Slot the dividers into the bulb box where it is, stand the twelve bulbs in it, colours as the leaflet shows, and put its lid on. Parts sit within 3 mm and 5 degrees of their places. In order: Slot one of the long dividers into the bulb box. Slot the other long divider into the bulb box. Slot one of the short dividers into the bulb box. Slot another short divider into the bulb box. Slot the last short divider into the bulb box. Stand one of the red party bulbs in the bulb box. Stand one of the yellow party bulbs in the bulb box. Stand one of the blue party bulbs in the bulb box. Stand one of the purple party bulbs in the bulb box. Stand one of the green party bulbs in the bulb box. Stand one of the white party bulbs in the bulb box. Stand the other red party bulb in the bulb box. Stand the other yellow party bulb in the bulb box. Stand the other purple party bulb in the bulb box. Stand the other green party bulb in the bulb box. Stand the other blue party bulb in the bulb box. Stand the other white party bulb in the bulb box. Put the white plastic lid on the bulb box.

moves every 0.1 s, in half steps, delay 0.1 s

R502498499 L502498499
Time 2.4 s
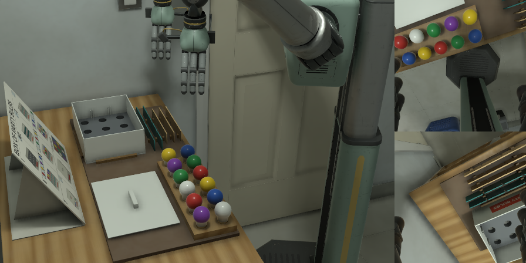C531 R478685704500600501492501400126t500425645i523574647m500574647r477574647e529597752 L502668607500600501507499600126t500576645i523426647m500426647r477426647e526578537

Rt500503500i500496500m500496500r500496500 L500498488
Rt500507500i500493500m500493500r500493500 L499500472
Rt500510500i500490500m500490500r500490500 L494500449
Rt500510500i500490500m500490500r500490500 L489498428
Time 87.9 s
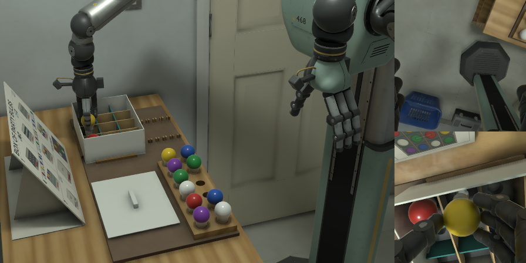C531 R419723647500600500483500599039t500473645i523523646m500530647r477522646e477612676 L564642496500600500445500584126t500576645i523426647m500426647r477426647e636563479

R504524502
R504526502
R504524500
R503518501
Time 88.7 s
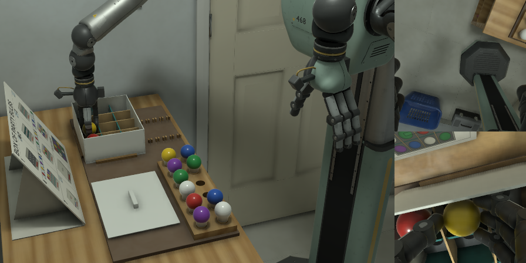C531 R419731647501600500483500599039t500473645i523523646m500530647r477522646e477617672 L564642496500600500445500584126t500576645i523426647m500426647r477426647e636563479

Rt500503500m500495499
Rt500501500m500500501
Rt500499500i500501500m500501500r500501500
hold
Rt500499499i500502500m500501499r500502500
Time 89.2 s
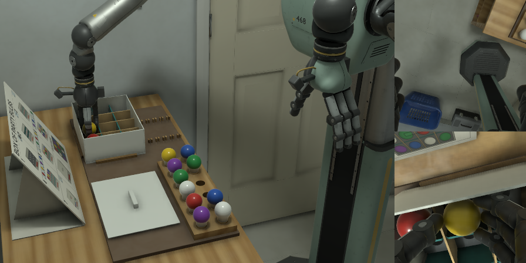C531 R419730647501600500483500599042t500472645i523523646m500531648r477523646e477617673 L564642496500600500445500584126t500576645i523426647m500426647r477426647e636563479

Rt500498500i500502500r500502500
Rt500498500i500503500m500502500r500503500
Ri500504500m500500499r500505500
R503486501m500498500
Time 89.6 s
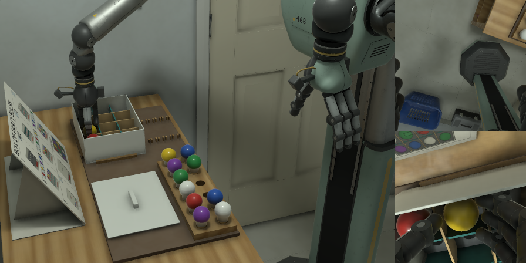C531 R419730647501600500483500599044t500470645i523526646m500532647r477525646e477617673 L564642496500600500445500584126t500576645i523426647m500426647r477426647e636563479

R503464501m500497500
R520448494499506498500t500497500i500503500m500499500r500503500
R550448485496516498500
R578460473494524499500t500498500r500502500
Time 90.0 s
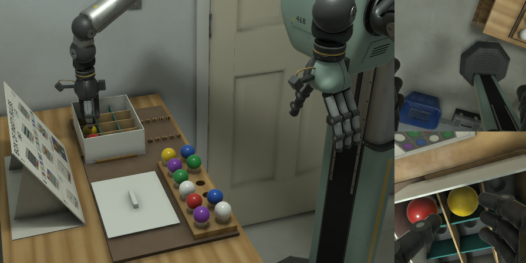C531 R424722645501600499489501599044t500468645i523530646m500530647r477530646e479611680 L564642496500600500445500584126t500576645i523426647m500426647r477426647e636563479

R597480466493530500500
R605494463493532500500i500501500
R605500463492534498500
R607502459490534499500
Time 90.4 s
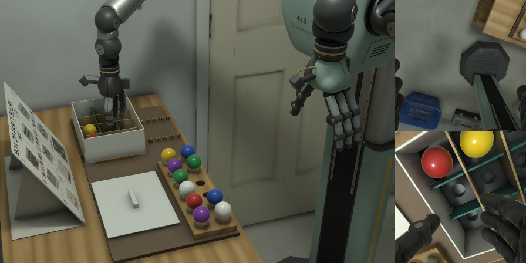C531 R443719639500600495509505599045t500468645i523531646m500531647r477531646e483610691 L565642496500600500445500584126t500576645i523426647m500426647r477426647e636563479

R607500462491534501500e518500531
R608500464493534500500e514502522
R607498462492534503500e512508518
R611500462492534503500e507510510
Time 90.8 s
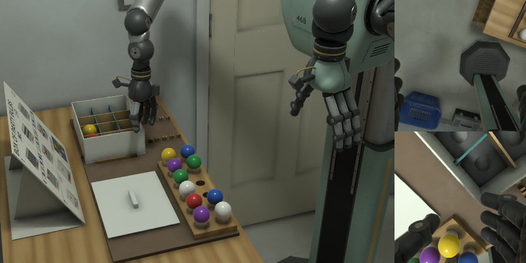C531 R468719629495599489537512592045t500468645i523531646m500531647r477531646e489612700 L564642496500600500445500584126t500576645i523426647m500426647r477426647e636562479

R608500464494534502500
R603502464494532502500
R599506465494532502500
R580512472495526503500
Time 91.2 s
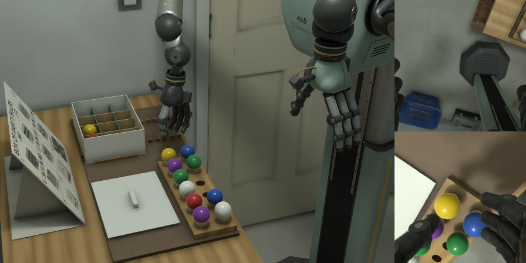C531 R488720622490599486556517581045t500468645i523531646m500531647r477531646e488614699 L565642496500600500445500584126t500576645i523426647m500426647r477426647e636562479

R553518482497516502500
R531516492498508501500
hold
R503500501
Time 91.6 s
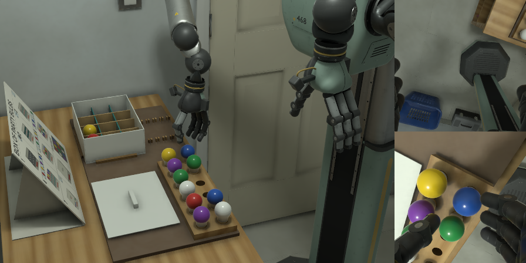C531 R498723619487598485564520574045t500468645i523531646m500531647r477531646e485618693 L564642496500600500445500584126t500576645i523426647m500426647r477426647e636562479

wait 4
R501500502
hold
hold
hold
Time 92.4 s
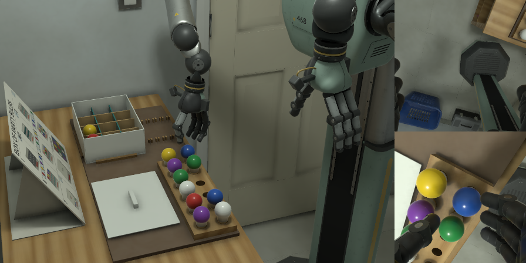C531 R498723619487598485564520574045t500468645i523531646m500531647r477531646e485618693 L564642496500600500445500584126t500576645i523426647m500426647r477426647e636562479

R502514503500502500500
R502528503
R504534502
R502536503
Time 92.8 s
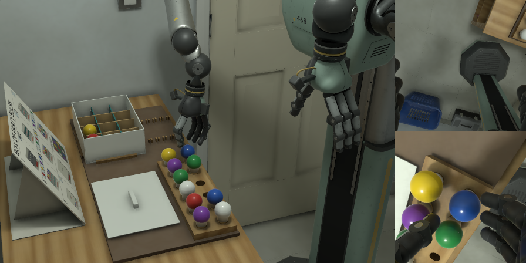C531 R498728619487598485565519574045t500468645i523531646m500531647r477531646e485621692 L565642496500600500445500584126t500576645i523426647m500426647r477426647e636562479

R502530503
R501520502e496504491
R503510501
hold
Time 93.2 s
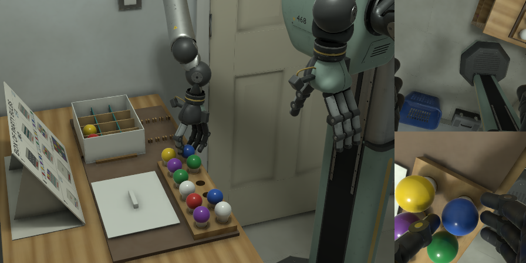C531 R498733619487598485565519574045t500468645i523531646m500531647r477531646e485623691 L564642496500600500445500584126t500576645i523426647m500426647r477426647e636562479

hold
Rt500502500i500499500m500498500r500499500
Rt500505500i500495500m500495500r500495500
Rm500495500
R500498500t500502500i500495500m500495500r500495500
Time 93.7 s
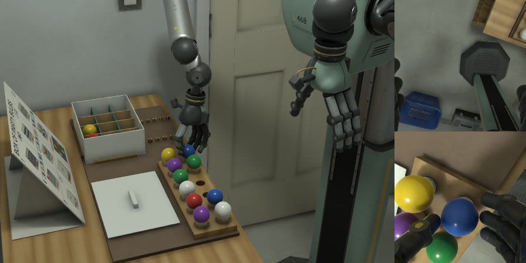C531 R499733619487598485565519574041t500470645i523528646m500529647r477528646e485623691 L565642496500600500445500584126t500576645i523426647m500426647r477426647e636562479

Rt500502499i500501500m500498499r500501500
Rt500505499i500499500m500497499r500499500
Rt500508498m500496499
Rm500495499
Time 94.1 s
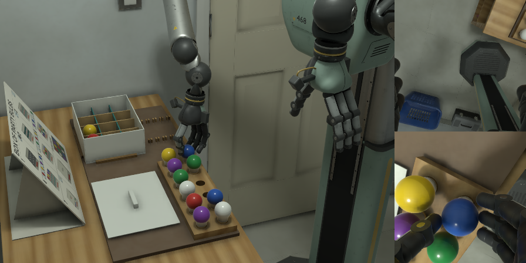C531 R498733619487598485565519574041t500470645i523527646m500529647r477527646e485623691 L564642496500600500445500584126t500576645i523426647m500426647r477426647e636562479

R501496502i500498500m500493499r500498500
R503486501
R503470501
R503450501500506500500m500491498r500499499
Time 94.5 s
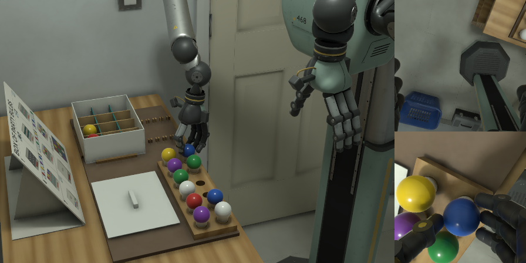C531 R498732619487598485565519574039t500472645i523525646m500530647r477525646e485622691 L564642496500600500445500584126t500576645i523426647m500426647r477426647e636562479

R503432501500512500500
R497414502500516500500
R487408509502520499500
R462426527502526499500
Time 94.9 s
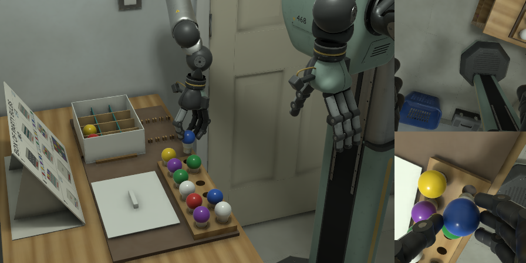C531 R498718619486598486570520569039t500472645i523524646m500529647r477523645e485616694 L564642496500600500445500584126t500576645i523426647m500426647r477426647e636562479

R434452542500532500500
R419478555500532500500
R415494560500530500500
R412500559500530500500
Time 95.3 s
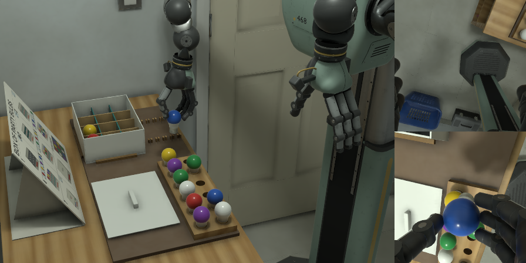C531 R485707627484598490583519552039t500472645i523524646m500529647r477523645e491611704 L565642496500600500445500584126t500576645i523426647m500426647r477426647e636562479

R415500557500528500500
R414498555501528502500
R413498556501530502500e508494512
R414500558501530502500e503494505
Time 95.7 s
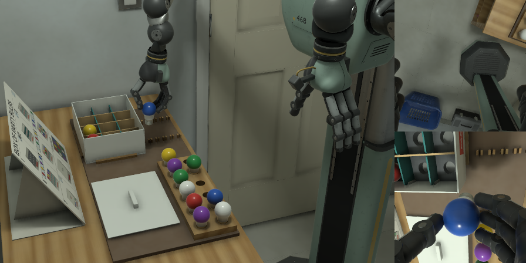C531 R463707642482598494594519530039t500472645i523524646m500529647r477523645e498610712 L564642496500600500445500584126t500576645i523426647m500426647r477426647e636562479

R415498557501528502500e498496501
R416498559501528502500e494496494
R417498556501528502500
R414498555501530502500
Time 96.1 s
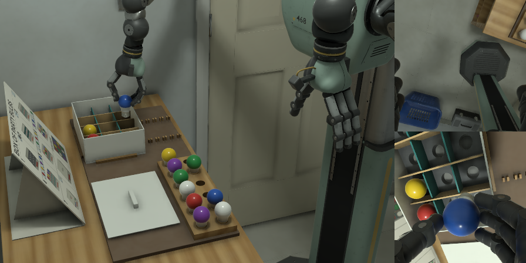C531 R447707652481598498598519511039t500472645i523524646m500529647r477523645e498609712 L564642496500600500445500584126t500576645i523426647m500426647r477426647e636562479

R415498557501530502500
R415496557499530503500
R417498556499528503500
R419506555501530502500
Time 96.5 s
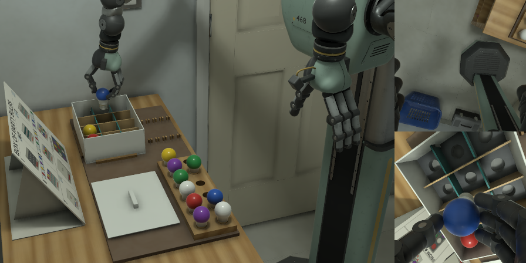C531 R427707665481598502598519489039t500472645i523524646m500529647r477523645e494609707 L564642496500600500445500584126t500576645i523426647m500426647r477426647e636562479

R425518550501532502500
R447542536501530502500
R471562521501528502500e472524449
R491556508501520502500
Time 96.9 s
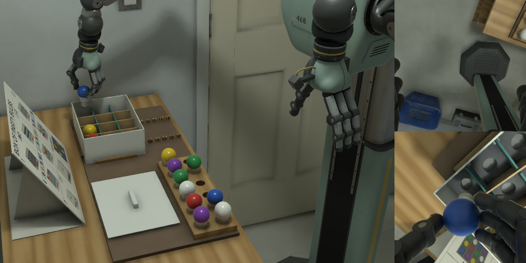C531 R411713675482598506592519466039t500472645i523524646m500529647r477523645e487612697 L564642496500600500445500584126t500576645i523426647m500426647r477426647e636562479

R499538503501512502500
R506518501
hold
hold
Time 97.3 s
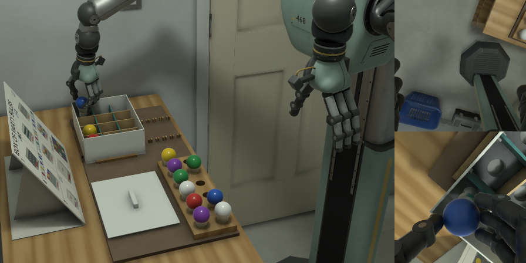C531 R409723676483598509588519457039t500472645i523524646m500529647r477523645e484616692 L564642496500600500445500584126t500576645i523426647m500426647r477426647e636562479

R502498499
hold
R502500499
R504510500500502500500
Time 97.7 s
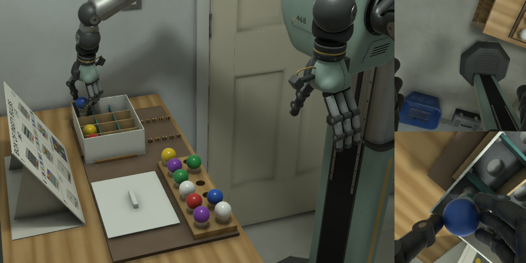C531 R409723676483598509588519457039t500472645i523524646m500529647r477523645e484616692 L564642496500600500445500584126t500576645i523426647m500426647r477426647e636562479

R506520498
R503522498
R502522499
R503516501
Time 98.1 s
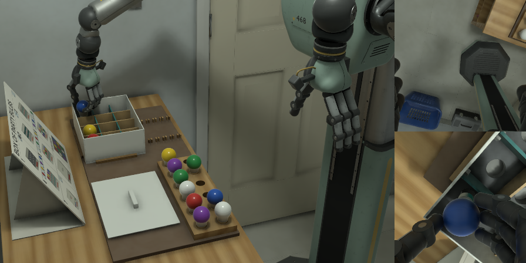C531 R410727676483598509588519456039t500472645i523524646m500529647r477523645e483619690 L564642496500600500445500584126t500576645i523426647m500426647r477426647e636562479

R504512500
R503504501500500500500
hold
hold
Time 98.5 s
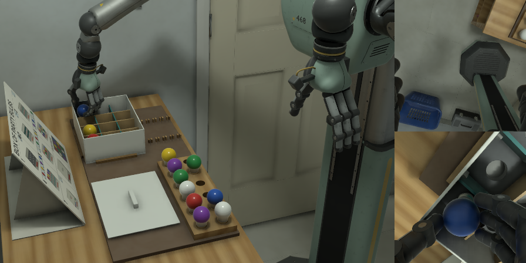C531 R410730676483598509588519456039t500472645i523524646m500529647r477523645e483620689 L564642496500600500445500584126t500576645i523426647m500426647r477426647e636562479

hold
hold
hold
R504496500
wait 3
Rt500503500m500495499
Rt500499500m500499500
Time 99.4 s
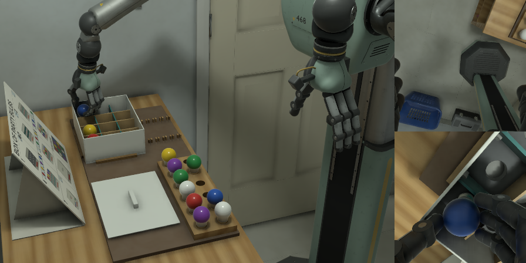C531 R410730676483598509588519456039t500472645i523524646m500529647r477523645e483620689 L564642496500600500445500584126t500576645i523426647m500426647r477426647e636562479

Ri500501500m500501500r500501500
Rm500501500
Rt500499500i500502500m500501500r500502500
Rm500501500
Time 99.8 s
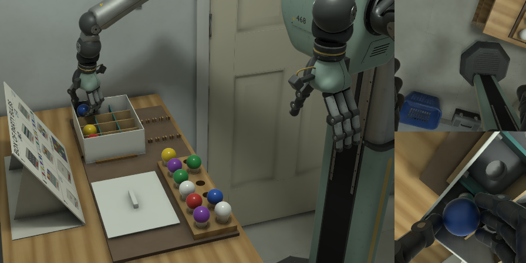C531 R410730676483598509588519456042t500471645i523525646m500531647r477524645e483620689 L564642496500600500445500584126t500576645i523426647m500426647r477426647e636562479

R504486500i500503500m500500499r500503501
R504464500i500503500m500498500r500503501
R514452484499504498500t500497500i500505500m500500499r500505501
R532452458498512497500
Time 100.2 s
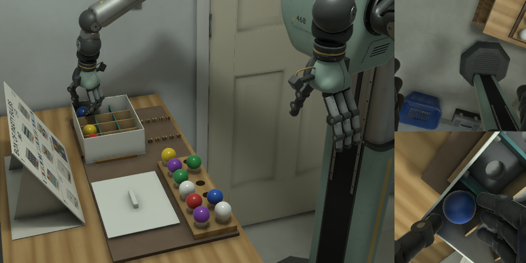C531 R410725675483598509588519456042t500470645i523528646m500530647r477527646e484617692 L564642496500600500445500584126t500576645i523426647m500426647r477426647e636562479

R549464435498520497500m500501500
R558482420498524497500
R562496412498526497500r500501500
R564500411498526497500e484500472
